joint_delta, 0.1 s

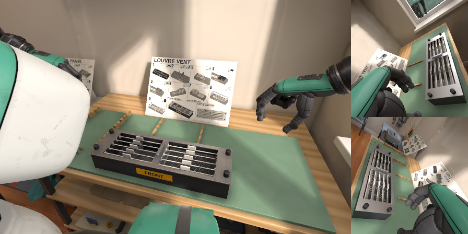R joints 98 94 -57 98 130 -85 -44, 426 -397 255, 11 15 -98, 54 82 18, 45, tips 15 17 125, 23 77 126, 7 77 126, -10 40 66, -22 40 60. L joints 104 61 -61 91 124 -82 -37, 513 201 267, 5 -20 -98, -26 94 -20, 46, tips 15 -16 124, 24 -77 125, 6 -77 126, -10 -40 66, -21 -39 59. Torso joints 178. Base. Camera 24 -216 499, 84 12 -52, 14 -99 -1

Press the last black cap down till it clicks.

R505485510477495477499501t500500500i500500500m500500500l500500500 L500500500500500500500499t500500500i500500500m500500500r500500500l499500500 B500500500
